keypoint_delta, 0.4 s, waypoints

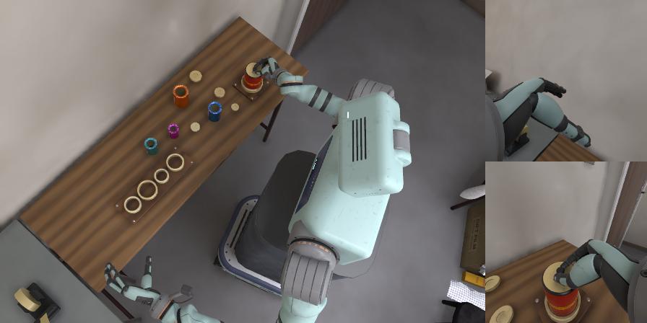R 181 1323 824, -68 71 19, 24 -2 97, 5, tips 14 26 104, 13 50 105, 5 37 56. L -177 1067 89, -34 28 89, 90 37 23, 81, tips 13 10 103, 18 -89 104, 3 -89 105. Base. Camera 1448, 9 94 32, 100 -10 0

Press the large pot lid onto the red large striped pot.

R500507500501500504499500495t500505499i501495499m500500500 L500500500 B500500500
